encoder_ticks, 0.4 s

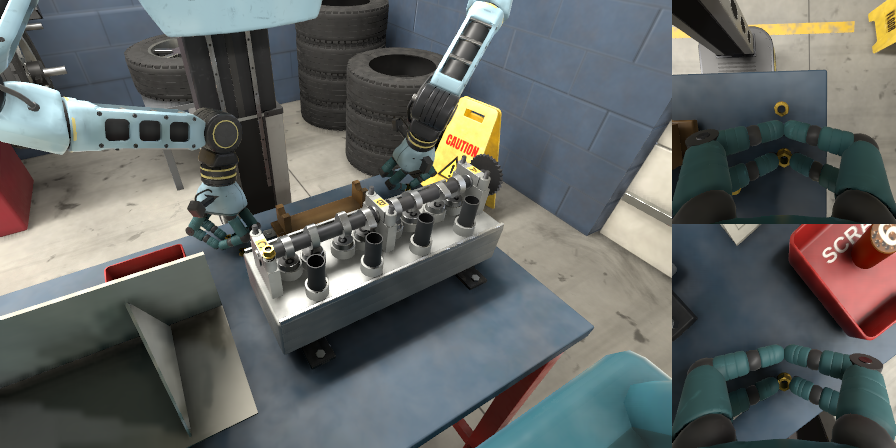R joints 57 38 -120 123 -153 83 56, 260 -152 9, 22 -19 -96, -64 -77 0, 0, tips 19 -7 108, 19 7 108, -19 13 109, -19 -13 109. L joints 62 63 -113 114 -110 63 144, 250 266 9, -29 1 -96, 4 100 0, 0, tips 19 7 109, 19 -7 108, -19 -13 109, -19 13 109. Torso joints 803. Base. Camera 796 -202 509, -66 35 -66, 48 88 0
2692,2476,686,3442,303,2987,2682,0,19,-7,108,19,7,108,-19,13,109,-19,-13,109,2751,2768,762,3344,791,2764,3692,0,19,7,109,19,-7,108,-19,-13,109,-19,13,109,803,0,0,2048

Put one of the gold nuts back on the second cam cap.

2772,2413,794,3468,454,3072,2619,0,19,-6,108,19,5,107,-19,9,107,-19,-9,107,2891,2740,744,3447,779,2938,3395,0,19,7,108,19,-6,108,-19,-9,107,-19,9,106,803,0,0,2048
